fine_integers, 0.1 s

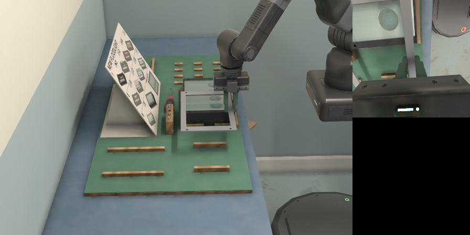R 476 161 100, 0 0 -100, -100 0 0, 16. Base. Camera 618 1711 932, 2 -87 -49, -100 -1 -3
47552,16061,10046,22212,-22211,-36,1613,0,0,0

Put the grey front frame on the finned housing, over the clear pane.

46907,10267,10079,22181,-22204,46,0,-2,3,0
